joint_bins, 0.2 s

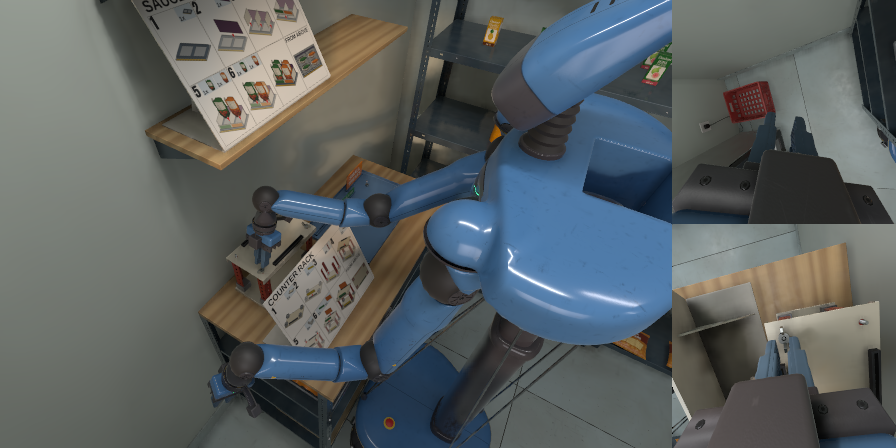R joints -34 53 52 11 -96 -51, 605 192 1058, 1 24 -97, 100 -5 0, 14. L joints 40 11 103 0 -89 -69, 467 542 959, 33 27 -90, -41 -82 -40, 21. Torso joints 750. Base. Camera 53 691 1984, 35 -59 -73, -85 -53 2

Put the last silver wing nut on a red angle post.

133 117 157 124 113 142 38 128 128 128 128 128 128 58 128 128 128 128
